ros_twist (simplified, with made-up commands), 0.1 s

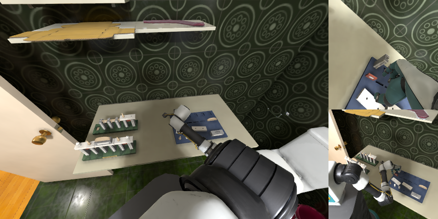R 392 -449 121, -7 -8 -99, 81 -58 -1, 32, tips 15 15 124, 15 79 126, 6 44 74, -10 40 66, -22 39 59. Base. Head -38 46. Camera 53 -55 764, 55 -43 -72, -62 -79 0

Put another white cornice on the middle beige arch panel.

twist: {linear: {x: -0.162, y: -0.170, z: -0.060}, angular: {x: -0.11, y: 0.07, z: -0.05}}
gripper: {position: 0.032}
thumb: {thumb_x: 0.000, thumb_y: 0.000, thumb_z: 0.000}
index: {index_x: 0.000, index_y: 0.000, index_z: 0.000}
middle: {middle_x: 0.000, middle_y: 0.000, middle_z: 0.000}
ring: {ring_x: 0.000, ring_y: 0.000, ring_z: 0.000}
little: {little_x: 0.000, little_y: 0.000, little_z: 0.000}
cmd_vel: {linear: {x: 0.000, y: 0.000}, angular: {z: 0.00}}
head: {pan: 0.00, tilt: 0.00}
